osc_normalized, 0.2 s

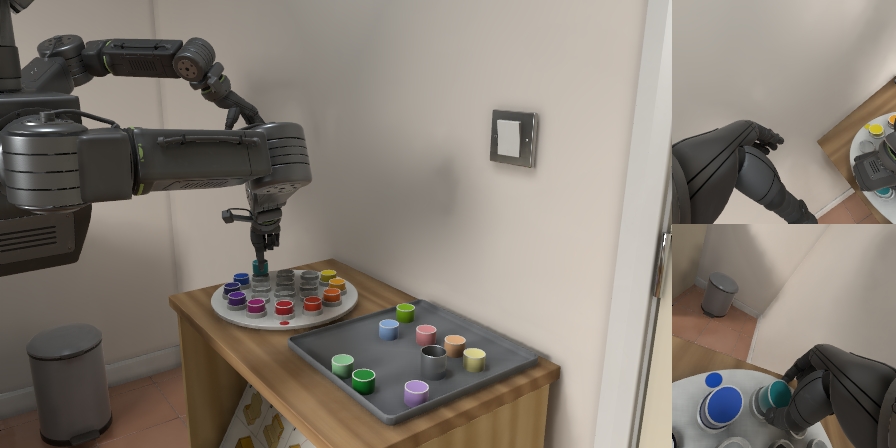R 521 143 52, 0 0 -100, 42 91 0, 18, tips 12 18 105, 12 59 105, 5 38 53, -8 36 47, -18 36 42. L 536 217 303, 0 0 -100, -100 0 0, 81, tips 13 10 103, 18 -89 104, 3 -90 105, -11 -90 102, -24 -88 86. Base. Camera -52 -960 481, 55 79 -27, 82 -58 -1

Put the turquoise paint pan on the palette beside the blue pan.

[0.005, -0.006, -0.013, 0.000, 0.000, 0.000, 0.94, 0.000, 0.000, 0.000, 0.000, 0.000, 0.000, 0.000, 0.000, 0.000, 0.000, 0.000, 0.000, 0.000, 0.000, 0.000, 0.000, 0.000, 0.000, 0.000, 0.000, 0.000, -1.00, 0.000, 0.000, 0.000, 0.000, 0.000, 0.000, 0.000, 0.000, 0.000, 0.000, 0.000, 0.000, 0.000, 0.000, 0.000, 0.000, 0.000, 0.000]
